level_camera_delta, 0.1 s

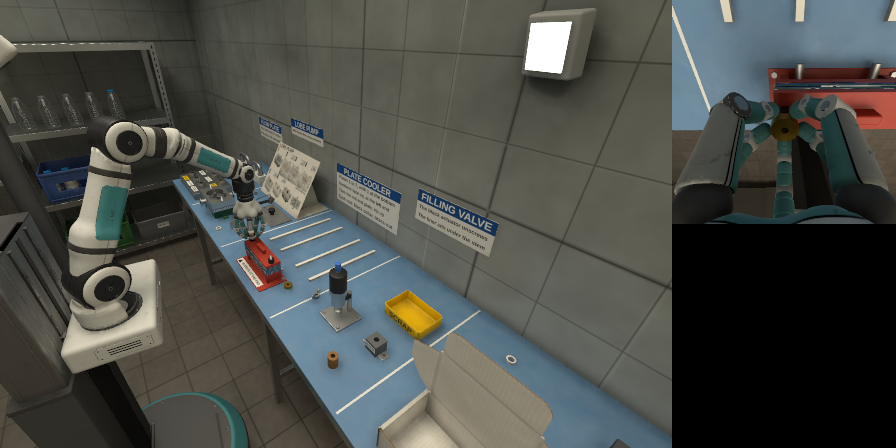R -330 669 1061, 0 100 0, -33 0 -94, 30, tips 0 -23 145, 22 -6 145, 14 18 146, -13 19 145, -22 -6 146. Base. Camera 786, 0 51 86, 100 0 0

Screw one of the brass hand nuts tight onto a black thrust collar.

R500500501501495501512t500494501i507497501m503507501r495505501l494497501 B500500500
